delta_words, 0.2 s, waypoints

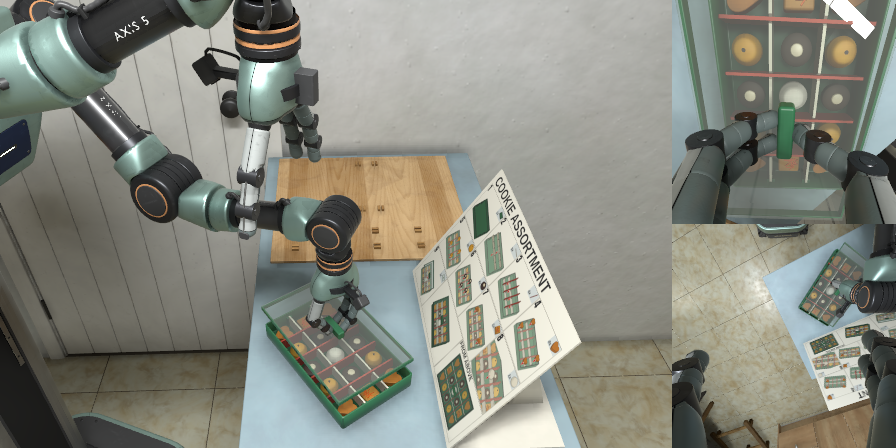R -63 363 521, 0 100 0, 35 0 94, 126, tips 0 -75 146, 12 74 147, -12 74 147. L -6 814 721, 0 100 0, -82 0 -57, 9, tips 0 14 145, 12 -11 146, -12 -11 146. Base. Camera 1741, 0 63 78, 100 0 0

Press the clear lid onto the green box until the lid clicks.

R near 1i500500500m500500500 L right 1 down 6 near 19 ccw 1 close 9t500484493i500512495m500512495 B500500500
